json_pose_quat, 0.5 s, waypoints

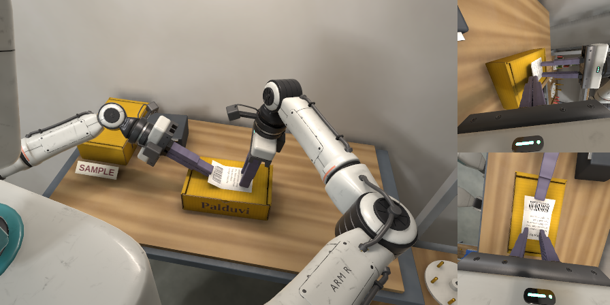R 546 -123 896, -4 20 -98, 97 23 0, 30. L 525 -27 901, 13 -88 -46, 11 -45 88, 0. Base. Camera 22 -256 1517, 67 23 -71, 36 -93 4
{"right": {"position": [0.546, -0.123, 0.896], "rotation": [0.080, -0.616, -0.781, -0.064], "gripper": 0.030}, "left": {"position": [0.525, -0.027, 0.901], "rotation": [0.517, 0.852, 0.081, 0.026], "gripper": 0.000}, "base": [0.000, 0.000, 0.000]}

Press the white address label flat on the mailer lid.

{"right": {"position": [0.546, -0.124, 0.891], "rotation": [0.082, -0.613, -0.783, -0.062]}, "left": {"rotation": [0.516, 0.852, 0.084, 0.027], "gripper": 0.013}, "base": [0.000, 0.000, -0.001]}
